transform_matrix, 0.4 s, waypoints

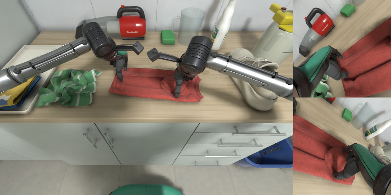R 488 -118 900, -6 1 -100, 97 -23 -6, 57, tips 15 -1 124, 15 99 125, 6 44 74, -10 40 66, -21 39 60. L 555 96 899, -5 0 -100, -99 15 5, 33, tips 15 -14 124, 15 -80 125, 6 -44 74, -10 -40 66, -22 -39 59. Base. Head 0 46. Camera 131 0 1293, 60 0 -80, 0 -100 0
right matrix: 0.228 0.972 -0.060 0.488 0.974 -0.228 0.010 -0.118 -0.004 -0.060 -0.998 0.900; gripper: 0.057; thumb: 0.015 -0.001 0.124; index: 0.015 0.099 0.125; middle: 0.006 0.044 0.074; ring: -0.010 0.040 0.066; little: -0.021 0.039 0.060
left matrix: -0.147 -0.988 -0.049 0.555 -0.989 0.147 0.003 0.096 0.004 0.048 -0.999 0.899; gripper: 0.033; thumb: 0.015 -0.014 0.124; index: 0.015 -0.080 0.125; middle: 0.006 -0.044 0.074; ring: -0.010 -0.040 0.066; little: -0.022 -0.039 0.059
base: 0.000 0.000 0.000
head: 0.001 0.801

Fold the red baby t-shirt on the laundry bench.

right matrix: 0.228 0.972 -0.062 0.487 0.974 -0.228 0.010 -0.118 -0.005 -0.063 -0.998 0.900; gripper: 0.059; thumb: 0.015 -0.003 0.124; index: 0.015 0.096 0.126; middle: 0.007 0.044 0.075
left matrix: -0.147 -0.988 -0.052 0.555 -0.989 0.147 0.004 0.096 0.004 0.052 -0.999 0.898; gripper: 0.032; index: 0.015 -0.078 0.125; middle: 0.006 -0.043 0.074; ring: -0.010 -0.040 0.065; little: -0.021 -0.039 0.059
